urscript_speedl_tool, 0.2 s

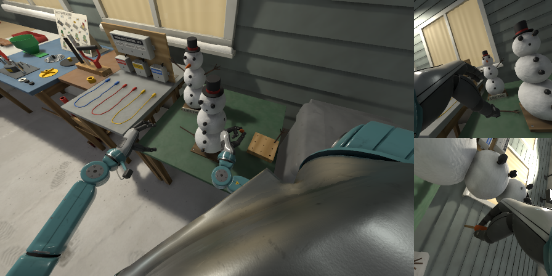R 146 456 367, 80 8 59, -53 -34 78, 2, tips 15 34 124, 16 58 125, 7 44 63. L -225 464 341, 54 65 54, 3 62 -78, 85, tips 15 3 125, 21 -97 126, 4 -96 125. Base. Head -33 54. Camera 702, 0 81 59, 100 0 0

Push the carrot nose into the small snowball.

speedl(in_tool([-0.051, 0.110, -0.193, -0.26, -0.48, 0.26]), a=5) # right
rq_move(255) # right
set_thumb([0.000, 0.000, 0.000]) # right
set_index([0.000, 0.000, 0.000]) # right
set_middle([0.000, 0.000, 0.000]) # right
speedl(in_tool([0.000, 0.000, 0.000, 0.00, 0.00, 0.00]), a=5) # left
rq_move(29) # left
set_thumb([0.000, 0.000, 0.000]) # left
set_index([0.000, 0.000, 0.000]) # left
set_middle([0.000, 0.000, 0.000]) # left
set_base([0.000, 0.000, 0.00])
set_head([0.00, 0.00])
